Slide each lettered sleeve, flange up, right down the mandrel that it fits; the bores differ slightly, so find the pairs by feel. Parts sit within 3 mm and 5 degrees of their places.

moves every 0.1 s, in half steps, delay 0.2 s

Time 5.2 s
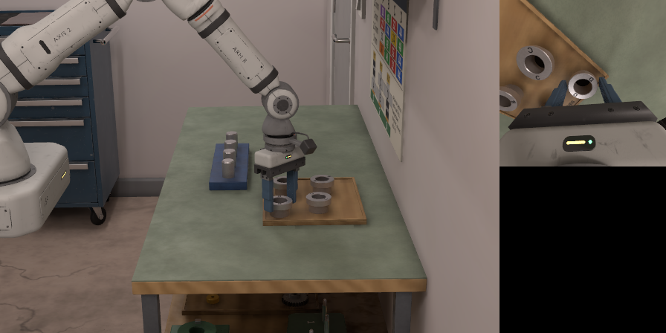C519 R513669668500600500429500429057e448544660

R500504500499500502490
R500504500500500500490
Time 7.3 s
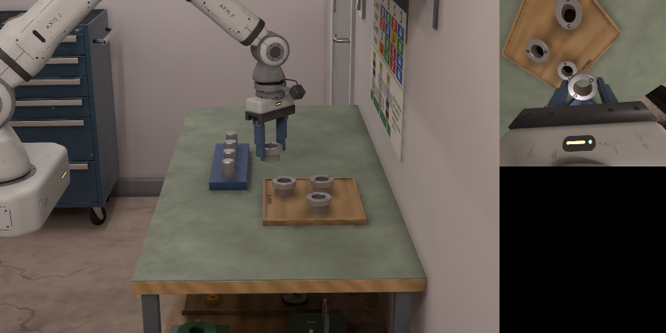C519 R508646694500600500429500429054e437532670

R478500610
R479498611
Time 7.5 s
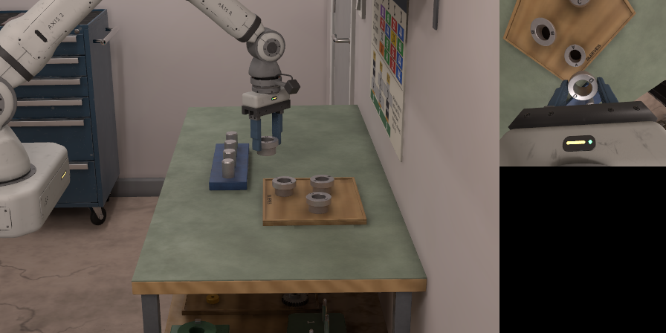C519 R505646709500600500429500429054e435534679

R479496611
R476500609
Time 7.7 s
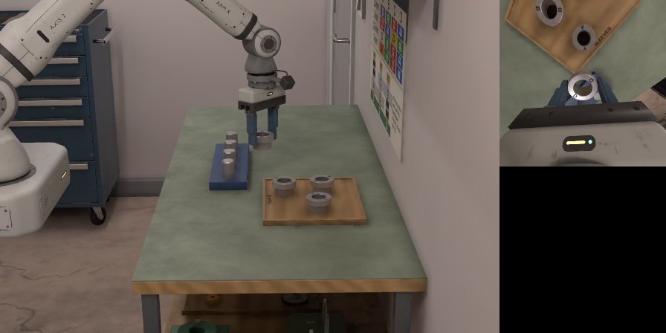C519 R503646717500600500429500429054e435535682

R469504605
R463506599
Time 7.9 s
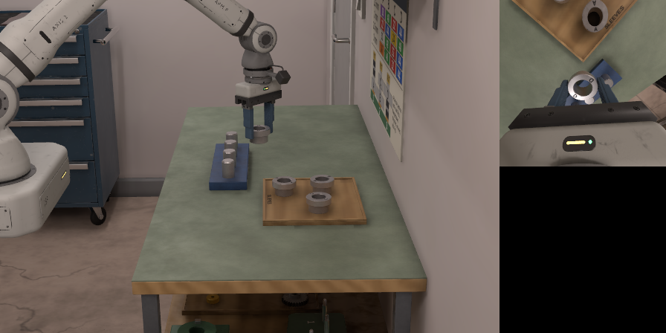C519 R501646729500600500429500429054e434537687

R460508585
R461508567
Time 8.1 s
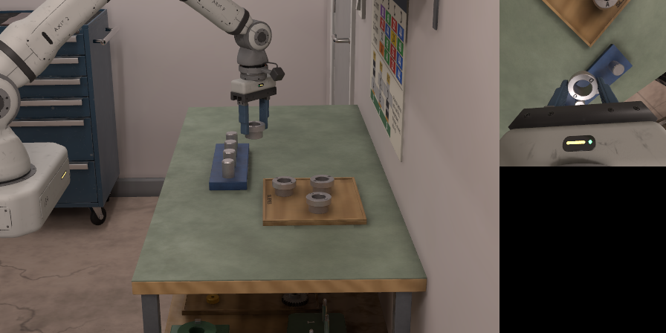C519 R497647742500600500429500429054e432540696

R467508545
R475504527
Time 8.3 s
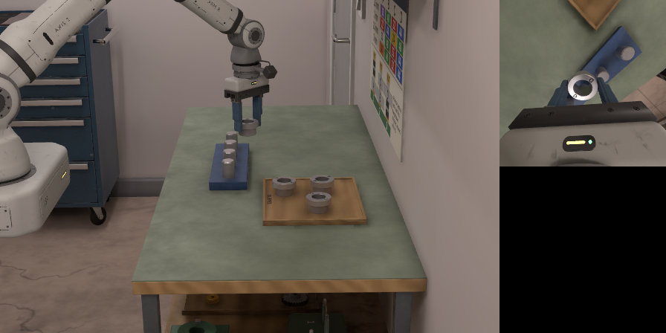C519 R494648748500600500430500429054e431541698

R486502513
hold
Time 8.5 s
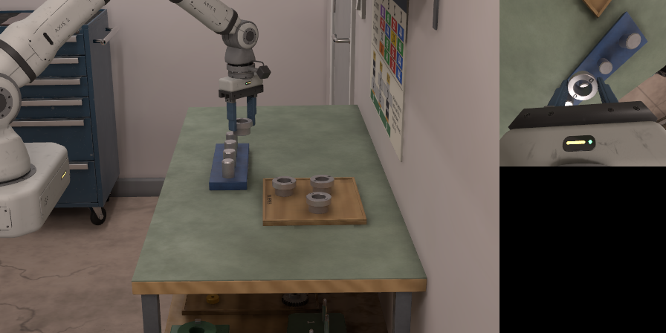C519 R490649753500600500430500429054e429542702

hold
hold
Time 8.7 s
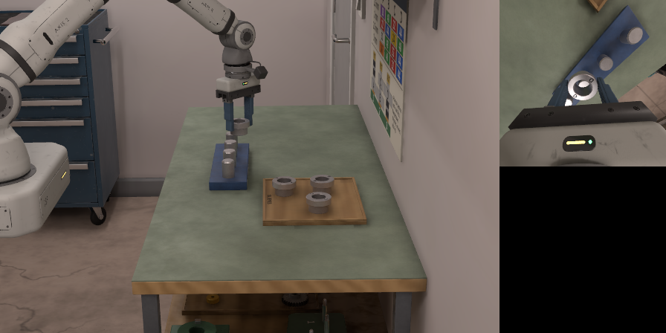C519 R489649753500600500429500429054e429542702

R488504509
R476512521
R472522525
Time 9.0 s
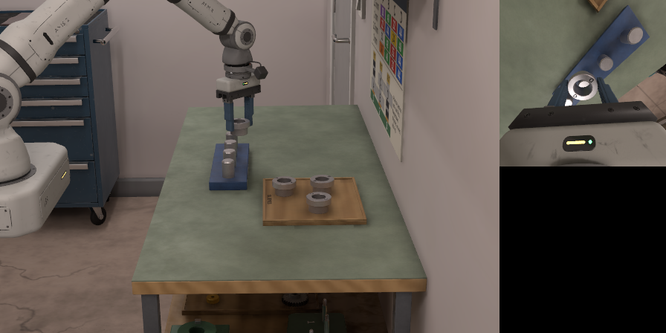C519 R489649753500600500430500429054e429542702

R475526523
R484524512
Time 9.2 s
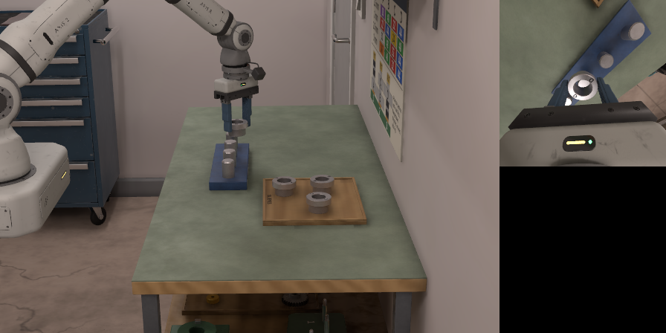C519 R487650755500600500429500429054e428542703

R493520505
R497518501
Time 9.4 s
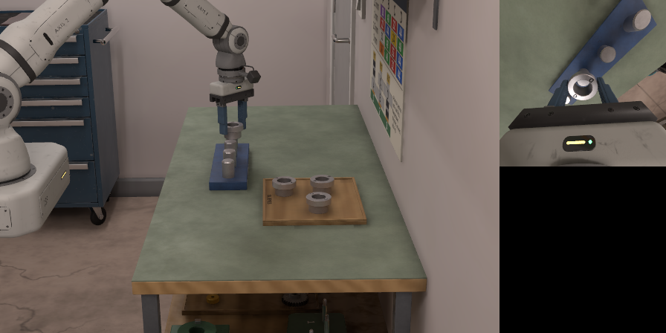C519 R484654758500600500429500429054e428544706

R500518500
R500522500
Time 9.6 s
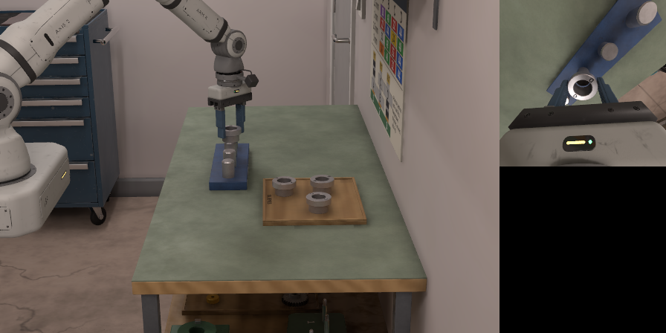C519 R484656758500600500429500429054e428545706

R500528500
R500532500
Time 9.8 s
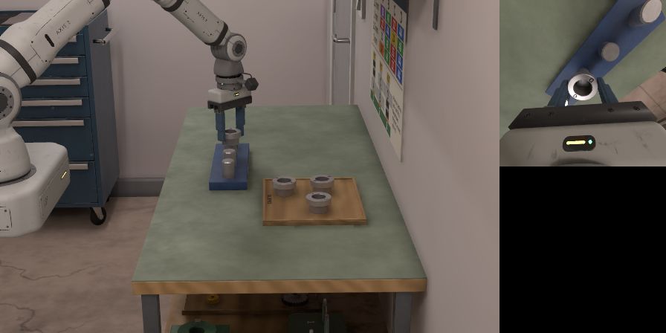C519 R484658758500600500429500429054e428545706

R500530500
R500522500
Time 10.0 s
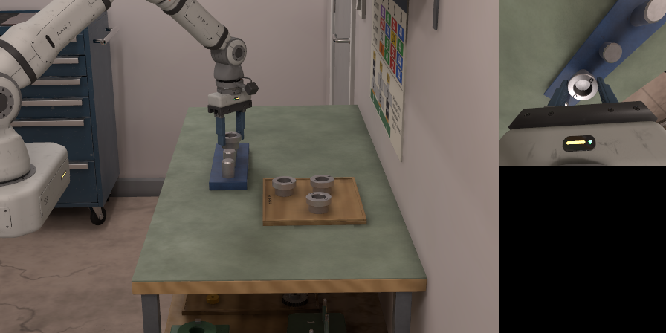C519 R484662758500600500429500429054e429548707

R500514500
R500506500
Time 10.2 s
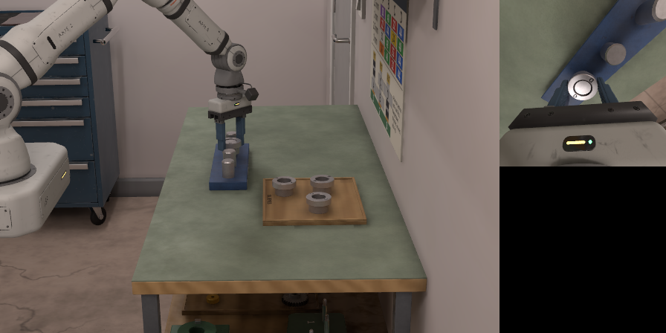C519 R484665758500600500429500429054e430550708

hold
hold
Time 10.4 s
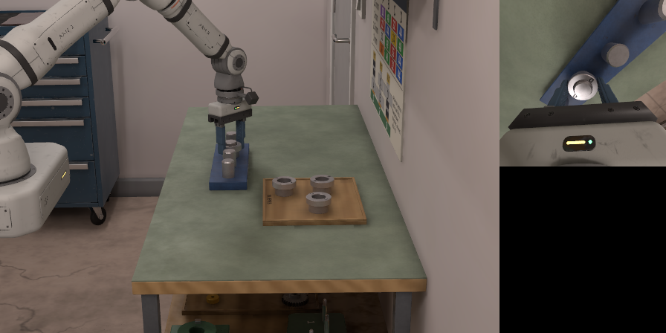C519 R484666758500600500429500429054e430550708

R500504500500500500510
hold
hold
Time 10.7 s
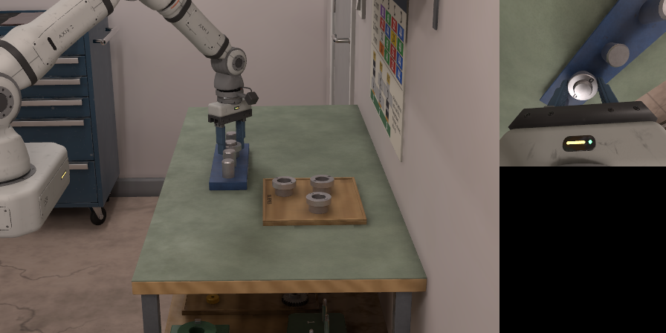C519 R484666758500600500429500429054e430550708

hold
hold
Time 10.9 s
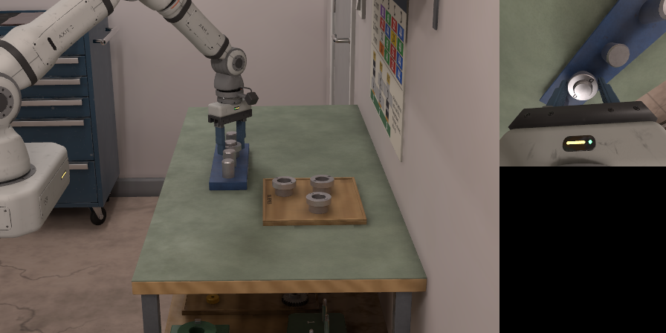C519 R484666758500600500429500429062e430550708

hold
R500488500500500500508
R500468500
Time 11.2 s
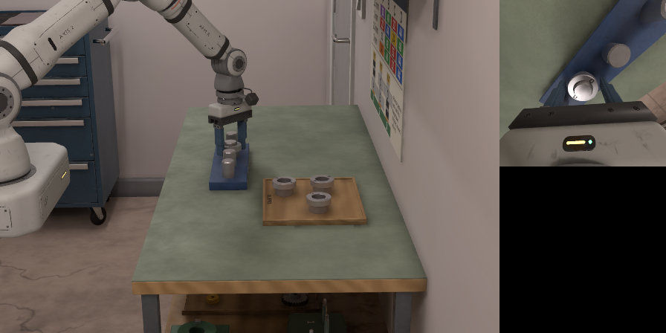C519 R484666758500600500429500429064e430550708

R504442493
R508422482
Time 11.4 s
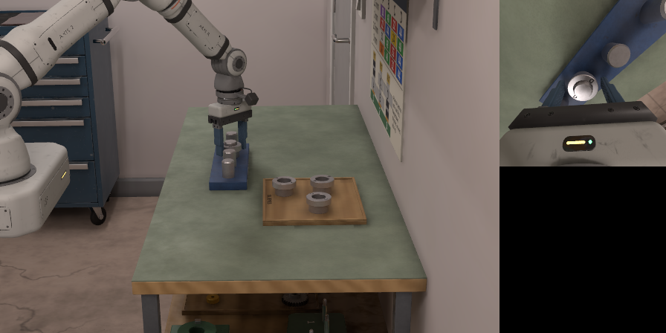C519 R484666758500600500429500429072e430550708

R520428461
R535456432
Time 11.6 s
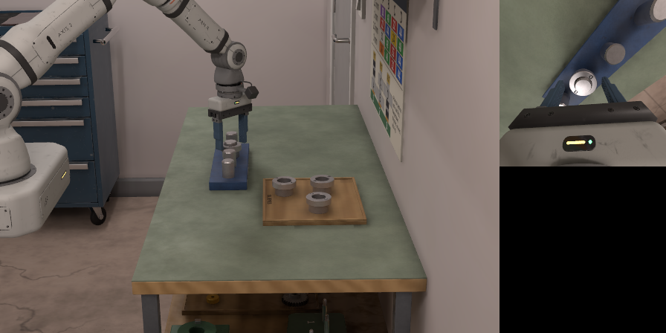C519 R484658757500600500429500429072e428544705

R548486410
R553500401
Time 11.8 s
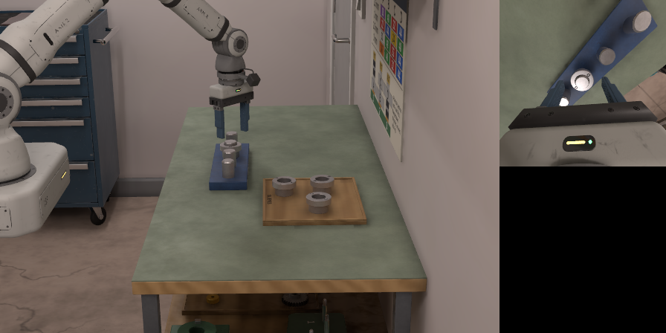C519 R486652755500600501430501429072e428542703

R553506401
R552506403
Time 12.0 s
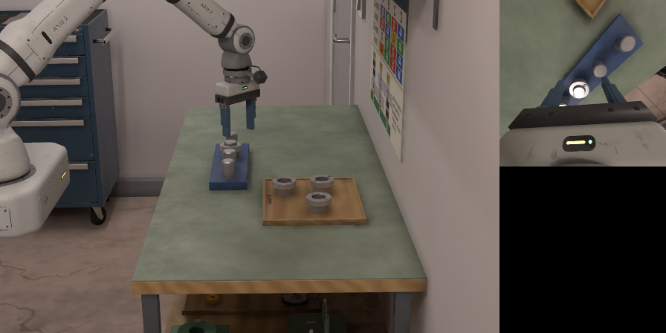C519 R492651743500600500429500429072e431539696

R552508403
R552508403
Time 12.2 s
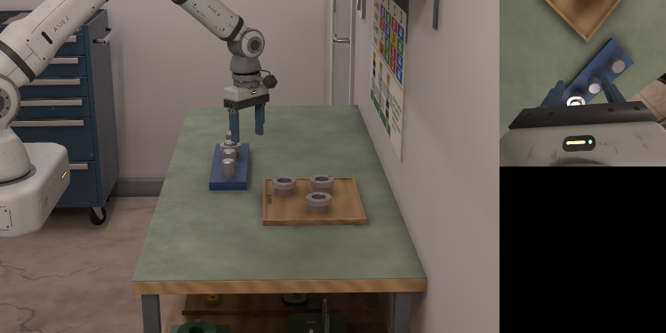C519 R497651733500600501430500429072e434539691

R551508405
R553508406
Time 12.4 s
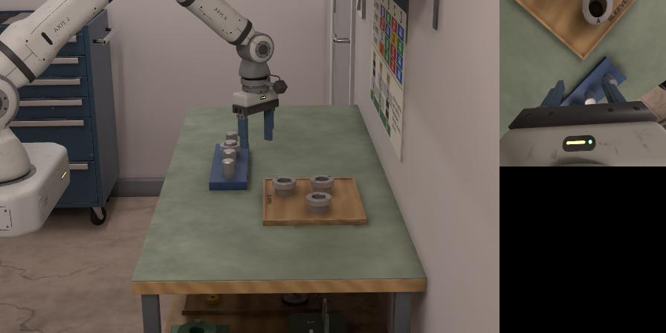C519 R503652723500600501430500429072e437539686

R546514413
R538522427
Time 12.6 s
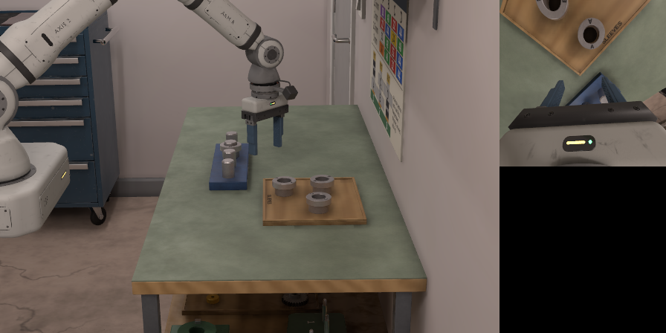C519 R507653715500600501430500429072e439540683

R527526449
R516526472
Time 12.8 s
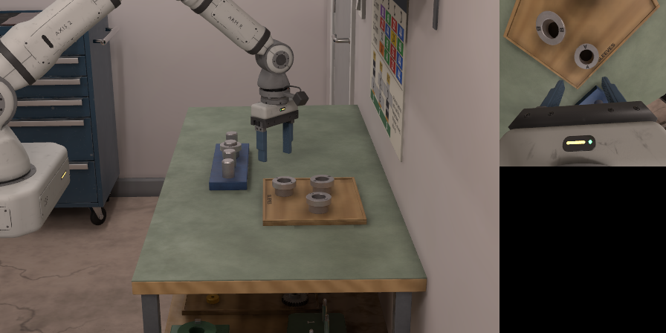C519 R512654706500600501430500429072e442541679

R506520490
R502510497
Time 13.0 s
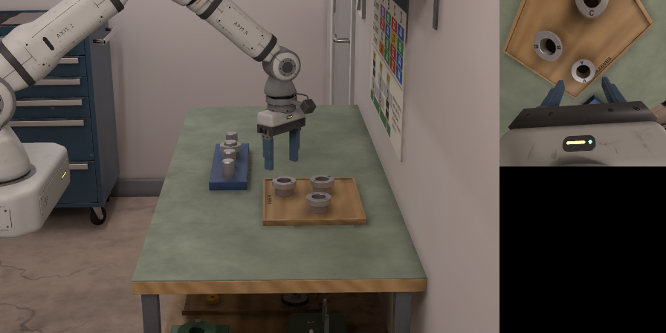C519 R515657700500600500429500429072e444543676

hold
hold
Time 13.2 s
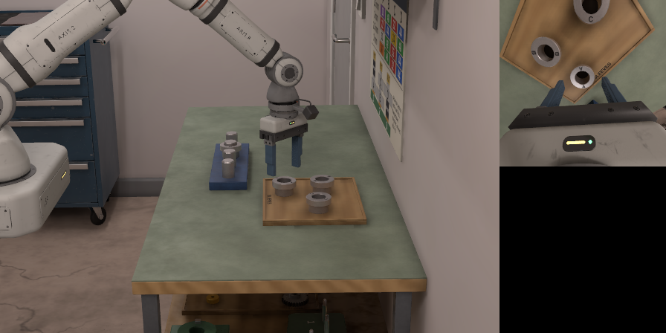C519 R516659699500600500430500429072e446545675

hold
R499516502
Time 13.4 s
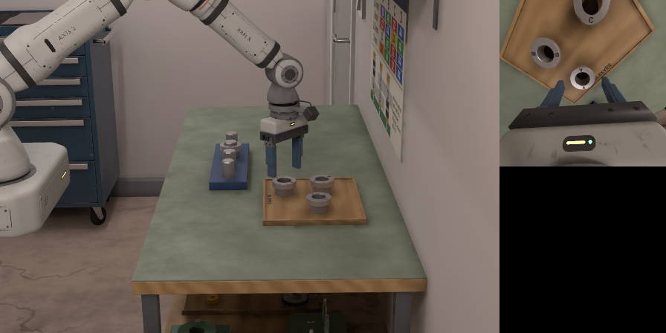C519 R516659699500600500430500429072e446545675

R499532502
R499542502
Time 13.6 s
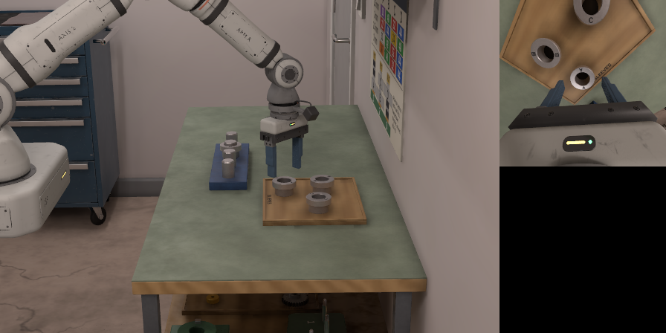C519 R516660699500600500430500429072e446545675

R500538500500500500460
R500530500500500500460
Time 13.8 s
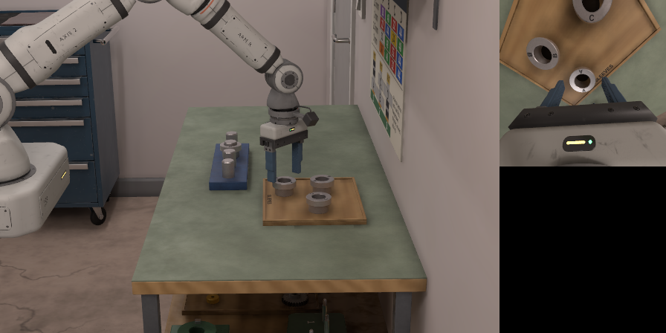C519 R516665699500600500429500429072e448548676

R500522500500500500460
R500510500500500500460
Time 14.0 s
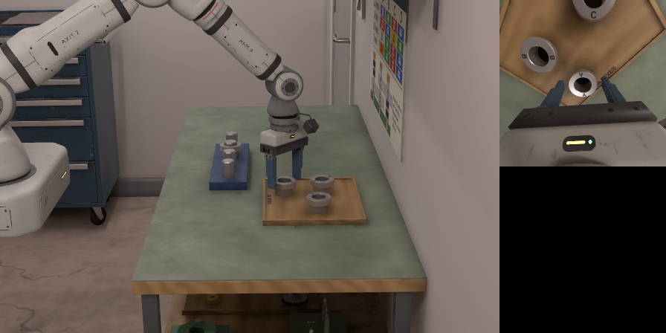C519 R516668699500600500430500429072e448549676

R500502500500500500460
R500500500500500500460
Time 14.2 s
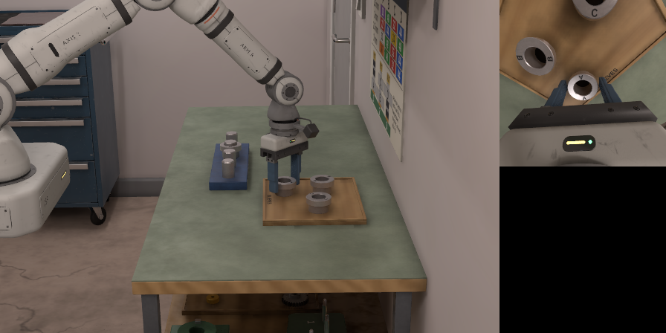C519 R516670699500600500430500429055e449551677

R500500500500500500490
R500500500500500500490
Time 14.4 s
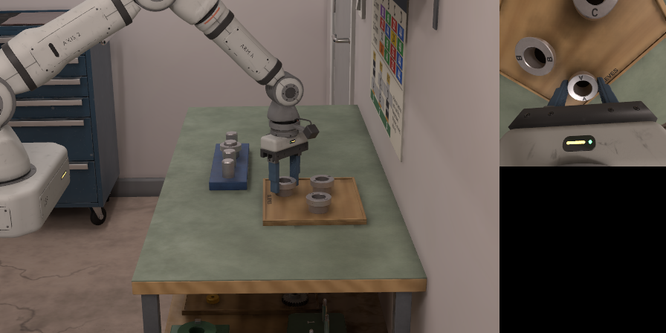C519 R516670699500600500430500429055e449551677

R500500500500500500490
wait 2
R500478500
R499454502
R496422507
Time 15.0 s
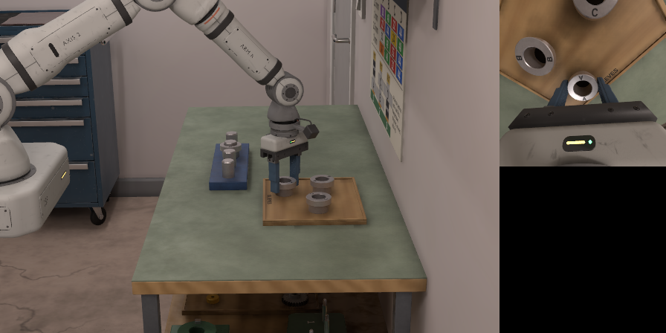C519 R516670699500600500430500429055e449551677

R486406515
R472414539
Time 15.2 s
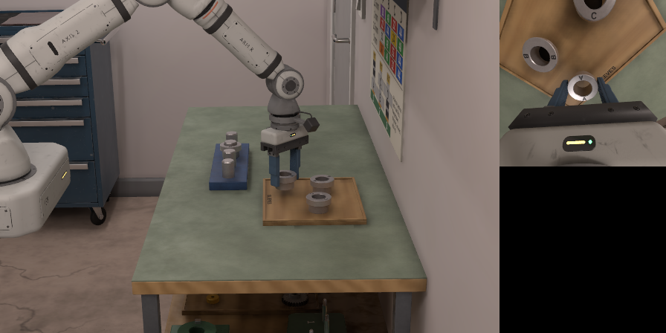C519 R516664699500600500430500429055e448548676

R454438563
R443468582
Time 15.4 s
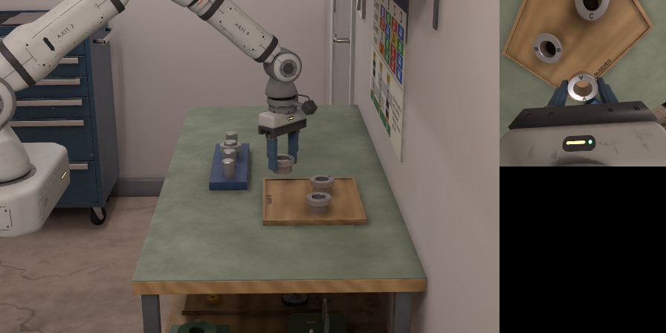C519 R514652703500600500429500429055e442540677

R437486588
R434500586
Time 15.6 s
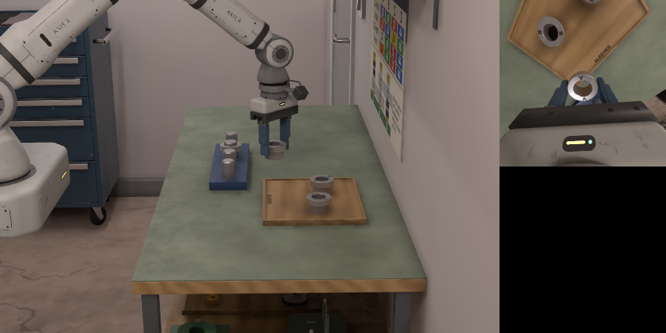C519 R509649709500600500430500429055e440539678

R435504585
R439508573
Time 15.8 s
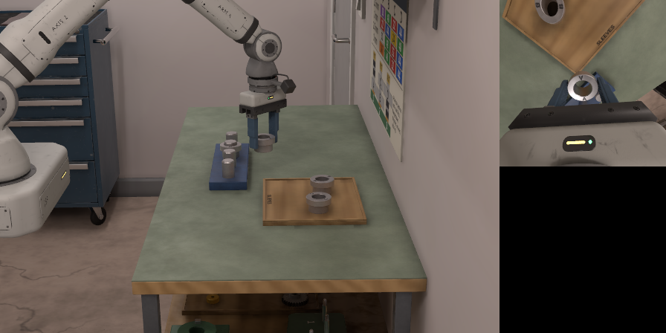C519 R503648718500600500429500429055e436536683

R448510558
R462508541
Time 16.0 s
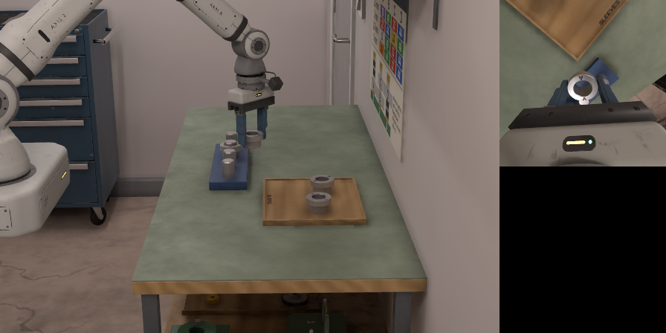C519 R494650728500600500430500429055e431535689

R475506527
R486502513
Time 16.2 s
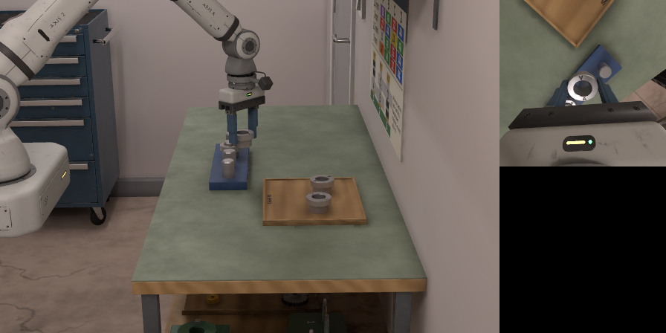C519 R490651733500600500429500429055e430535692

hold
hold
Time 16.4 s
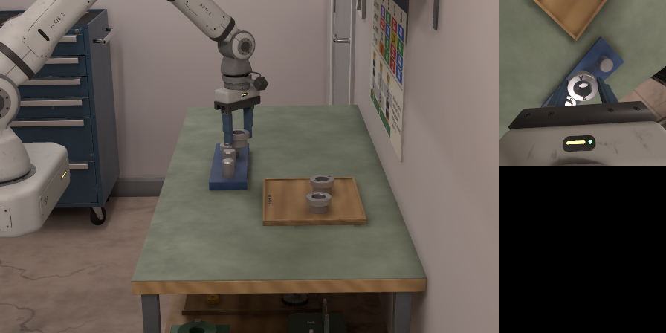C519 R489651734500600500430500429055e429535692

hold
R490502513
